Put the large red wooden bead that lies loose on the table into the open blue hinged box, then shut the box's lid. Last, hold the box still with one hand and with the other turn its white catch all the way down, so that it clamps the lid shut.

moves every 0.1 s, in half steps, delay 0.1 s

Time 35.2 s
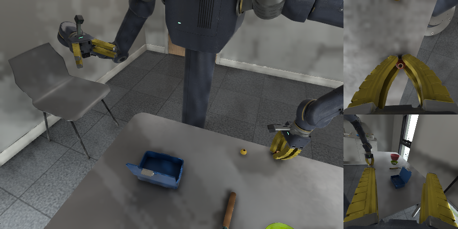C543 R434581414570507428429493430110e421627522 L610666370483599500502500600008e678545378

hold
L493488498498502507500
L483470496497504514500
L464448493493506520500
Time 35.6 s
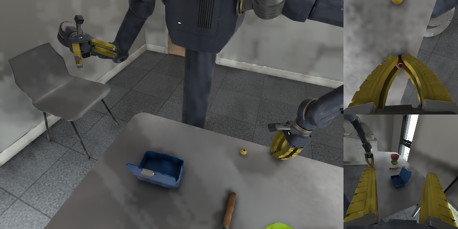C543 R434581414569507428429494430110e421627522 L609664370480598500503501600007e678544378

L441436489493508525500
L417446483493508525500
L402462478493506522500
L393474478493506520500
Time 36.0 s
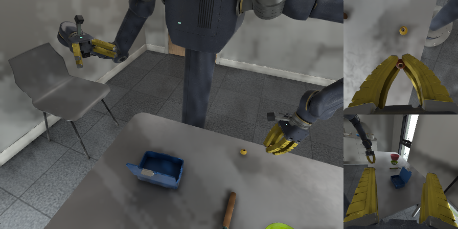C543 R434581414570507428429493430110e421627522 L595653367464593496507507600007e680540381

L391478478494506517500
L391480478495504515500
L391482478495504515500
L392484479495504513500e450556445
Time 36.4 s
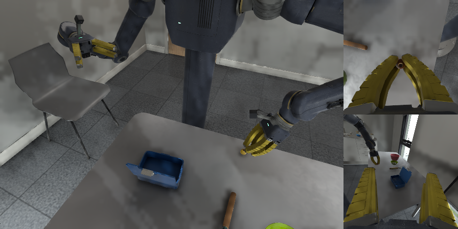C543 R434581414570507428429494430110e421627522 L572649362454588495510511599007e674550372

L389486479495506510500
L389486479496506504500
L390490483496504501500
L390492483497504500500
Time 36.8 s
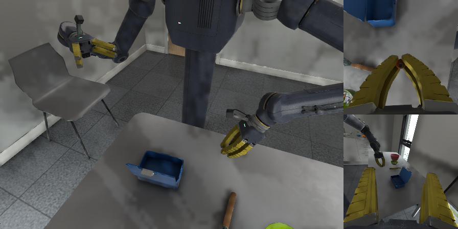C543 R434581414570507428429493430110e421627522 L548646358449586494513515598007e661563360

L390496483497506497500
L392500482497506494500e390544435
L392502482496506493500e381534438
L393504481496506490500
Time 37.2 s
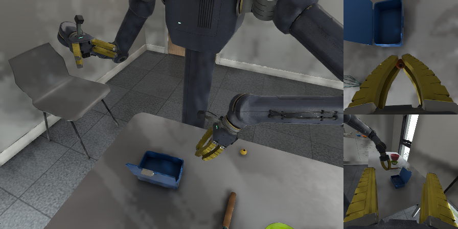C543 R434581414570507428429494430110e420627522 L525645355451587494518516597007e640575347

L393504481496504490500
L397504482496504490500
L407504484498504491500
L430504488499504493500
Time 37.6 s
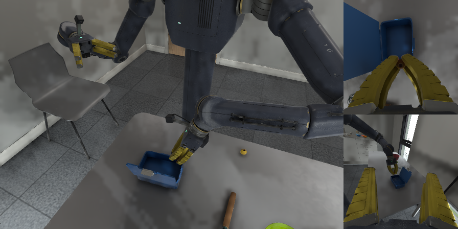C543 R434581414570507428429494430110e420627522 L502646351457590494523517596007e614580337

L455502492
L479500495499502499500
hold
hold
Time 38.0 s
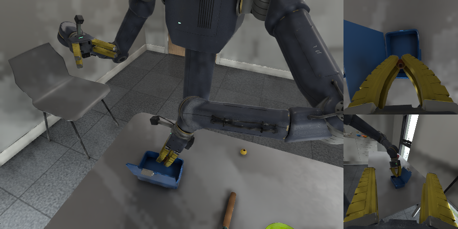C543 R434581414570507428429494430110e420627522 L494647350460591495525517595007e601580334

L500500500
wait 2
L496514501502500490500
L490532498504500480500
L486546497504498472500
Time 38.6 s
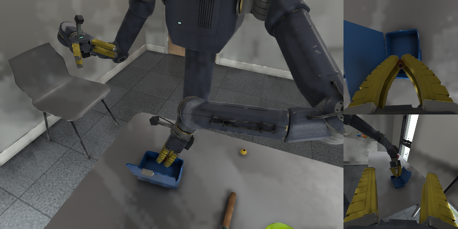C543 R434581414570507428429493430110e420627522 L494648350462592495525516595007e599580333

L486550497503500470500
L489546499503500476500
L493540498501500486500
L499534499
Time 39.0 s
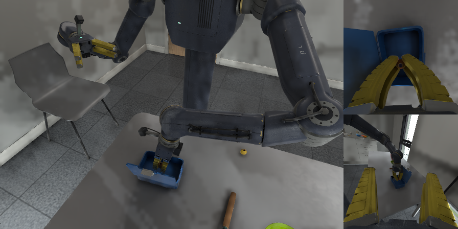C543 R434581414570507428429494430110e421627522 L491658349480598498527508596007e584581332

L500530500499500499515
L500518500500500500500
hold
hold
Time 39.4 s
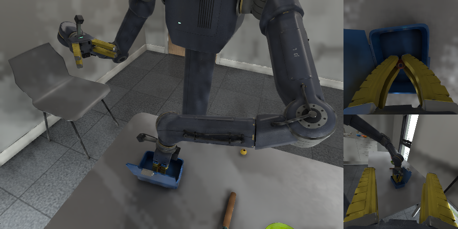C543 R434581414570507428429494430110e420627522 L490664349483599498528507596007e582583333

hold
hold
hold
hold
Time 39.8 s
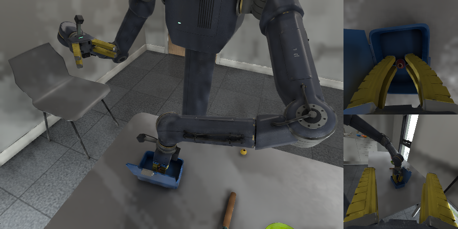C543 R434581414569507428429494430110e420627522 L490664349483598498528507596022e582583333

L500484503503496500500
L501464504506490500500
L507440502513482502500
L517430498520472501494
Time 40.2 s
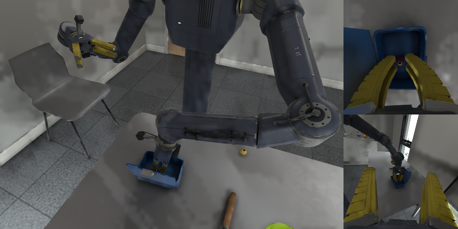C543 R434581414570507428429494430110e421627522 L491659350483598500523504597022e583582333

L527438489525464501500
L535456485530460503490
L542468481532458503500
L542474478531458501487
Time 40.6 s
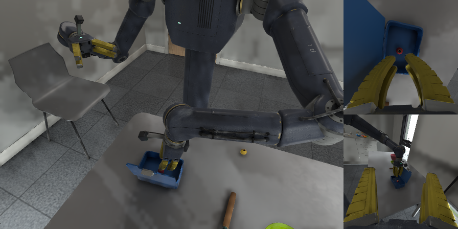C543 R434581414569507428429494430110e421627522 L497647347479597513496486599020e593579332

L542476478531458501500
L542478478530458503500
L542478478530458503500
L539478478531458501496
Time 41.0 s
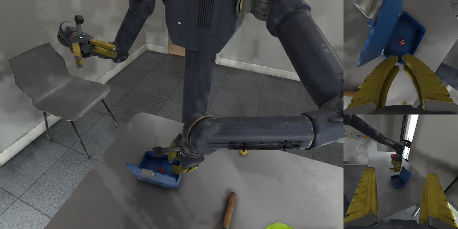C543 R434581414569507428429493430110e421627522 L505642343473593525470467590010e607580334

L534480475531458501500
L530482473530458503495
L523486471530458503500
L516488467530458503500
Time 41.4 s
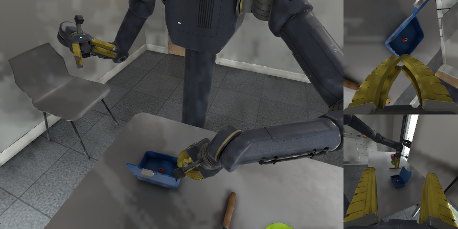C543 R434581414569507428429493430110e421627522 L513637337460585536444447563000e618581339

L507492464530456503500
L500496462530456503500
L493498460530458503500
L489500458528460504500
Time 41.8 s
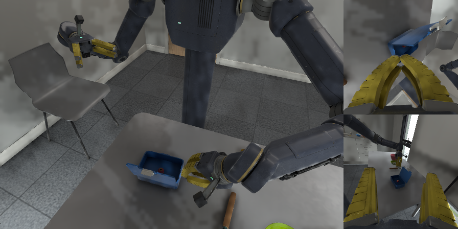C543 R434581414569507428429493430110e421627522 L514636330449576539431436533000e623585342

L490502466524468503500
L491502476515476502500
L492502485507486502500
hold
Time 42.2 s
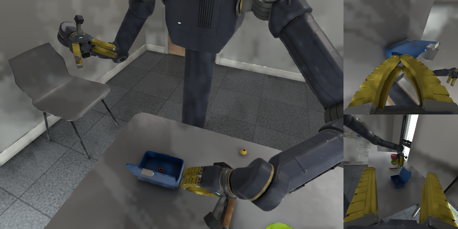C543 R434581414569507428429494430110e421627522 L512636322437568538427432503000e623588344

hold
hold
L488506505
L474512510
L467516517496504501500
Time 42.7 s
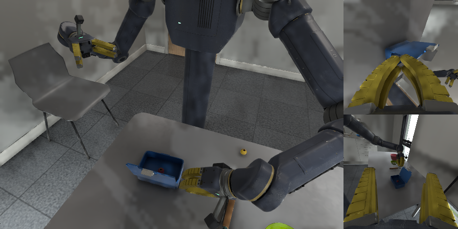C543 R434581414570507428429493430110e420627522 L511636322437568537427431502000e622589344

L471514518491508505500
L483508520481516512500
L496500522471526518500
L503496524466530522500
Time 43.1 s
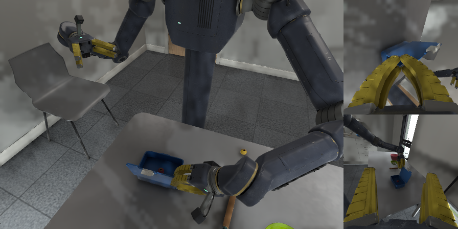C543 R434581414570507428429494430110e421627522 L505639326436568536431429512000e619592345

L504496526465530524500
L504498526464530522500
R501502499500500500495 L504502529464530522500
R512512495507500502500 L506504530464530522500
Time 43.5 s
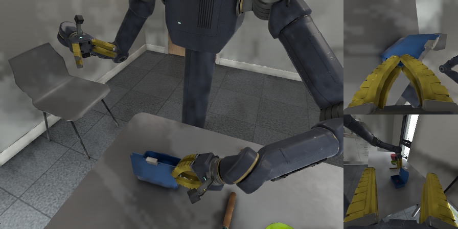C543 R434581414570507428429493430110e420627522 L506638332433566534449426544000e624593347

R525526488514500503482 L507508534464528522500
R542546481524500505500 L507510534464528522500
R555564474534500507468 L508516536462528521500
R564574469539500510500e474490478 L507520534462526521500
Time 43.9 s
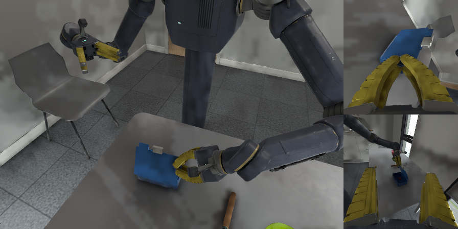C543 R439587412569515430429499430104e419626522 L507640339429564530474436572000e629595351

R568578465542500510472e472494460 L507524534462526521500
R568580462545502511500e474498448 L506528533461526519500
R567582464545504511482e482504438 L507532529459524521500
R570582464543510512500e492510429 L509534524461524519500
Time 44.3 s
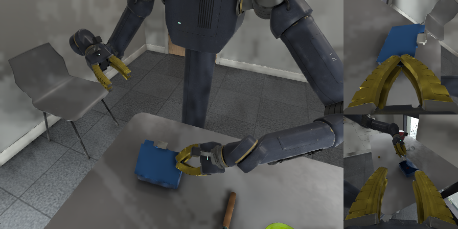C543 R453603404568540438428515432065e414625515 L509645346425561527498458591000e634597356

R573580464543514512477e504516421 L510534517462522518500
R574578465543518512500e514520414 L511528512467520514500
R575576470543520512477e523522409 L512524508471518510500
R576572474543524512500e526518406 L513516505477516507500
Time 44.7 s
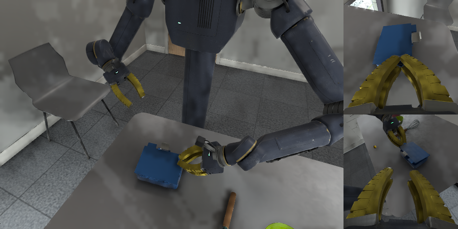C543 R469621396559562448421530446037e415628498 L510652350422558523518485597000e638600361

R575566475540526512479e502498398 L513510502484512504500
R563556478535524512500e453458394 L510498499491506502500
R548546481528520510500e422426390 L509488498
R539540486525518510489e426414386 L511482498
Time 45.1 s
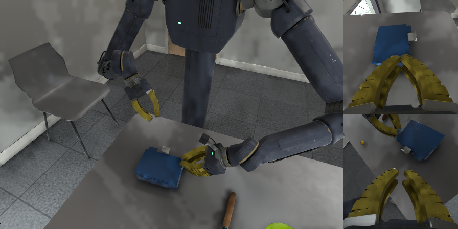C543 R484635391545580460411535471011e414627478 L513654350421557523527498596000e640600362

R541542476529524508500e458420371 L502472493499494493500
R542542459534530507500e502442363 L484460488496488487500
R540536442535532506500e530458367 L458470481495484483500
R534524434537534505500e543458375 L440494473495482480500
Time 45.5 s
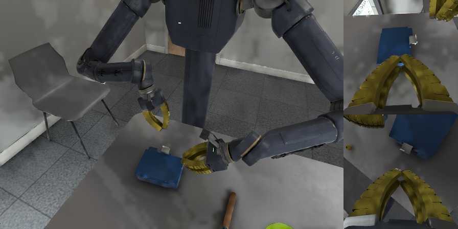C543 R493645385533590471406533495000e406612451 L513648349423561518522499597000e640596360

R524514440530530503500e536458400 L442508475496484484500
R516506455521522502500e523462427 L460508483496488490500
R508502476510512502500e510472458 L481504491497494494500
R503500489503506500500e500480479
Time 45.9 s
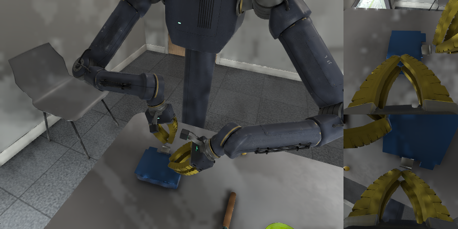C543 R499649373525596485407528522000e413604430 L502648344429570508512500599000e629600355

L499500499
R500498500500500500500
hold
hold
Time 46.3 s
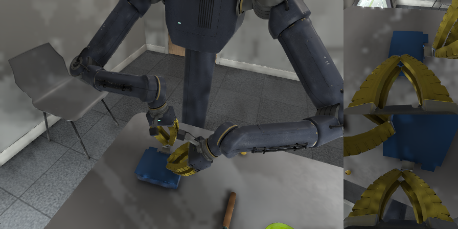C543 R499649371525596486407528525000e413601427 L501648344429570508511500599000e627600354

L500510500
L499520501
L500524503
R500502500 L500520503
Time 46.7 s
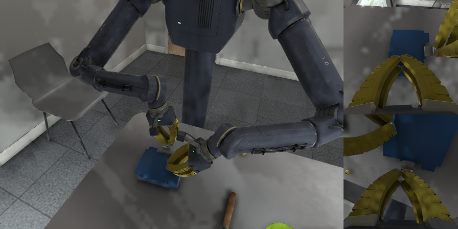C543 R499648371525596486407527525000e413601427 L501650344429570508511500599000e627601355

R499508501 L500518500
R500516503e496496501 L500516500
R501522504e494494500 L500516500
R501524507e496498501
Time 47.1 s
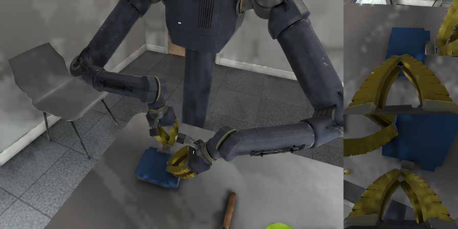C543 R499650372525596486407527525000e413601427 L501653344429570507511500599000e627602356

R500526506
R499526499
R497526494
R498524491
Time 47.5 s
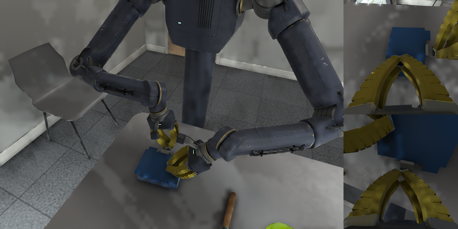C543 R499655373524596486407527525000e413602428 L501653344429570507511500599000e627602356

R498520489
R498514489
R498510491
R498510491
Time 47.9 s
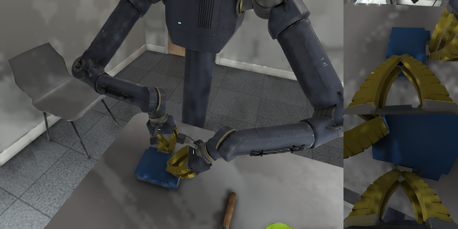C543 R499659371525596486407527525000e414604429 L501653344429570507511500599000e627602356

hold
R499504496
R501496504
R504488513
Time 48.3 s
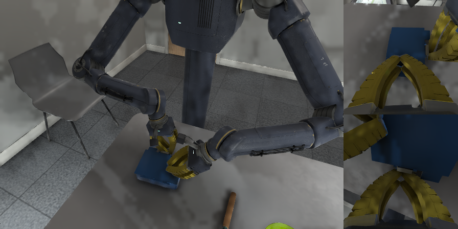C543 R499660370524596486407527525000e414604428 L501653344429570507511500599000e627602356

R506484519
R505484517
R502490511
hold
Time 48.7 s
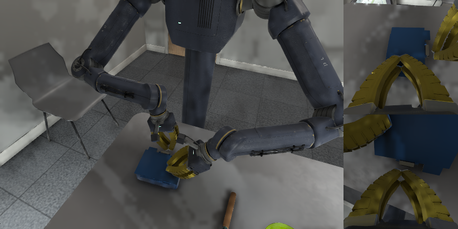C543 R500657373525596486407527525000e413603429 L501653344429570507511500599000e627602356

hold
hold
hold
R500484500 L503500503
R497466503500500500512 L506482503500500497510
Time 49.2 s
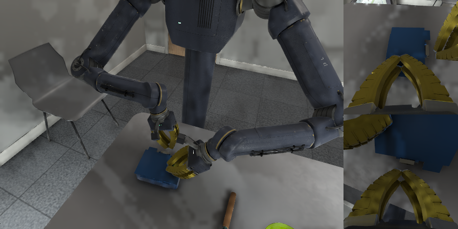C543 R500657374525596486407527525000e413603429 L501653344429570507511500599000e627602356

R490442509496500498500 L514452506497498497506
R483426520492502494540 L524424508493494495540
R473416530483504491539 L540414512491490490540
R464418538478504488540 L550416514488488487540
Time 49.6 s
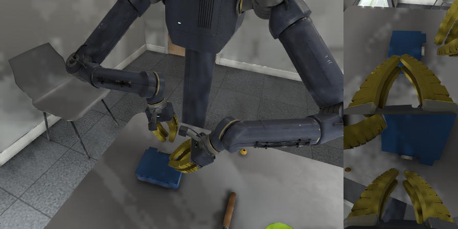C543 R498648375525595483407529524011e408598429 L503646345430572505509502600000e630598354

R464422538477504486539 L552422515485488487540
R469430534478504488536 L547430514486488488540
R476448527482502489500 L536446510491490490540
R483466520488502492500 L524464508493494493530
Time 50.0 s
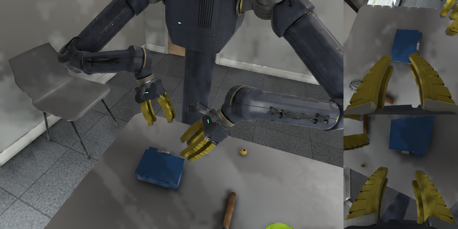C543 R491629384533588466412542521071e396595442 L514627348438578491500512599049e637588352

R494484511 L511484503
R498494504
L500500500
hold
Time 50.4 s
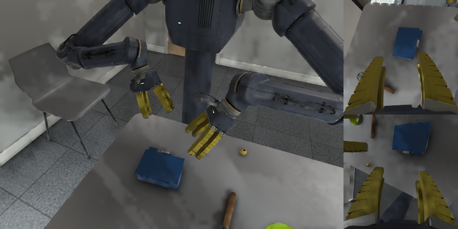C543 R489624387536585461413546520081e393595448 L518622349441579486498515599080e638585351

hold
hold
hold
hold
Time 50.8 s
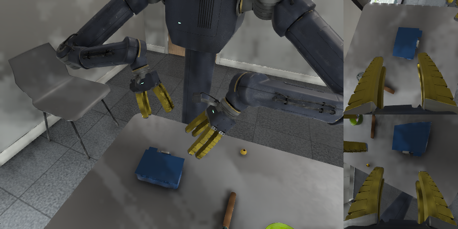C543 R489624387536585461413546520081e393595448 L518622349441579487498515599080e638585351

hold
hold
hold
hold
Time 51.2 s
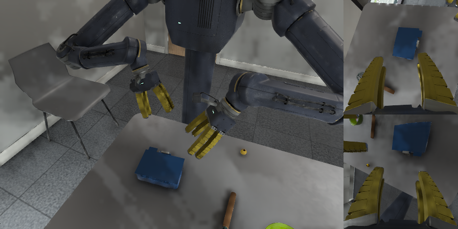C543 R489624387536585461413546520081e393595448 L517622349441579487498515599080e638585351

done
